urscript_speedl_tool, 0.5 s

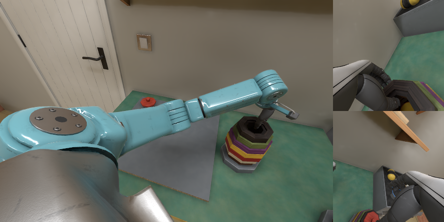R 444 98 136, 0 100 0, 80 0 60, 96, tips 15 -12 123, 21 106 124, 4 106 125. L 361 424 414, -3 100 -3, -73 -4 -68, 28, tips 15 -25 125, 21 -68 125, 5 -68 125. Base. Camera 618, 0 66 75, 100 0 0

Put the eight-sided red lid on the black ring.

speedl(in_tool([0.000, 0.000, 0.000, 0.00, 0.00, 0.00]), a=5) # right
rq_move(0) # right
set_thumb([0.000, 0.000, 0.000]) # right
set_index([0.000, 0.000, 0.000]) # right
set_middle([0.000, 0.000, 0.000]) # right
speedl(in_tool([-0.069, 0.018, -0.082, 0.01, -0.01, -0.03]), a=5) # left
rq_move(150) # left
set_thumb([0.000, 0.010, -0.002]) # left
set_index([0.000, -0.008, 0.000]) # left
set_middle([0.000, -0.008, 0.000]) # left
set_base([0.000, 0.000, 0.000])
